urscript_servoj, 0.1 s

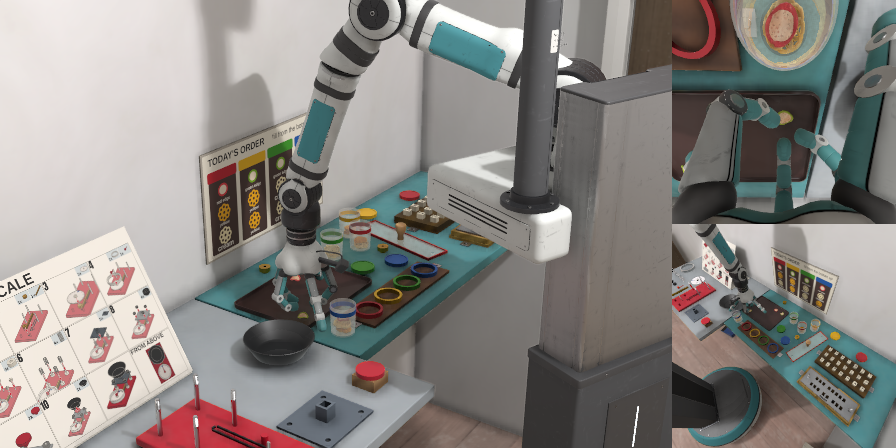R joints -35 62 98 1 19 -26, 469 291 29, -1 0 -100, 49 87 0, 25, tips 0 -21 132, 113 -37 129, 12 17 133, -12 17 133, -113 -36 129. Torso joints 835. Base. Camera -1065 1154 971, 78 -48 -40, -53 -85 -1
servoj([-0.6135, 1.0891, 1.7186, 0.0184, 0.3357, -0.4575])
rq_move(214)
set_thumb([0.000, -0.021, 0.132])
set_index([0.113, -0.037, 0.129])
set_middle([0.012, 0.017, 0.133])
set_ring([-0.012, 0.017, 0.133])
set_little([-0.113, -0.036, 0.129])
set_torso([0.835])
set_base([0.000, 0.000, 0.0000])

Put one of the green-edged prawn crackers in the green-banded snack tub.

servoj([-0.6164, 1.1258, 1.6977, -0.0072, 0.3156, -0.4101])
set_thumb([0.000, -0.021, 0.133])
set_ring([-0.012, 0.016, 0.132])
